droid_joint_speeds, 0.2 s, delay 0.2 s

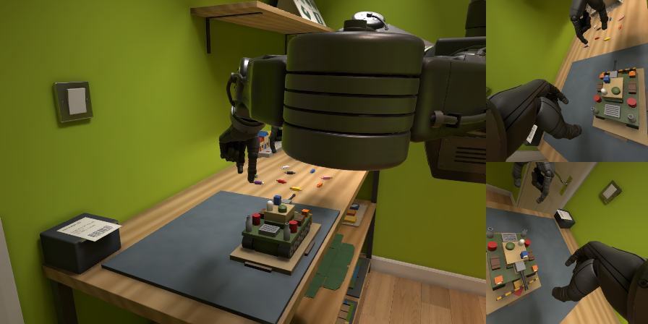R joints 122 34 -121 130 64 -47 75, 432 -30 212, 0 0 -100, 83 56 0, 29, tips 12 10 104, 13 68 106, 5 37 63, -8 33 55, -18 33 50. L joints 98 73 -96 131 81 -54 20, 433 190 211, 0 0 -100, -74 67 0, 29, tips 12 -11 105, 13 -68 105, 5 -37 62, -8 -34 55, -18 -33 50. Torso joints 764. Base. Camera 142 760 411, 44 -85 -27, -89 -46 -2

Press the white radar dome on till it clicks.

[0.00, 0.00, 0.00, 0.00, 0.00, 0.00, 0.00, 0.64, 0.000, 0.000, 0.000, 0.000, 0.000, 0.000, 0.000, 0.000, 0.000, 0.000, 0.000, 0.000, 0.000, 0.000, 0.000, 0.00, 0.00, 0.00, 0.00, 0.00, 0.00, 0.00, 0.64, 0.000, 0.000, 0.000, 0.000, 0.000, 0.000, 0.000, 0.000, 0.000, 0.000, 0.000, 0.000, 0.000, 0.000, 0.000, 0.000, 0.000, 0.000, 0.00]
